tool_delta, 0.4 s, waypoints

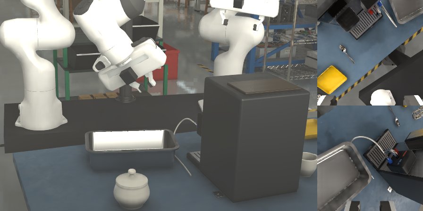R -24 419 1431, 59 79 13, 78 -52 -35, 23. L 251 261 1564, -11 99 -6, -94 -9 34, 80. Camera 652, 1 32 95, 100 -3 0

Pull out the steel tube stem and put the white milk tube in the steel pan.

R500528575477507454493 L500500500500500500500
